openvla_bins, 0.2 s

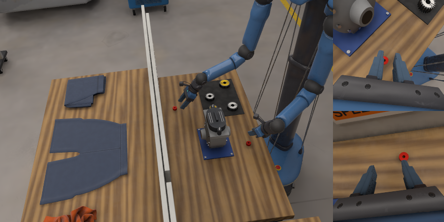R 99 -47 2118, -52 67 54, -17 -70 70, 56. L 493 120 1868, -32 20 93, 79 -48 38, 24. Base. Camera 1582, -7 -69 -72

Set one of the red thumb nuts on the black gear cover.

108 126 152 129 130 131 152 128 128 128 128 128 128 64 128 128 128
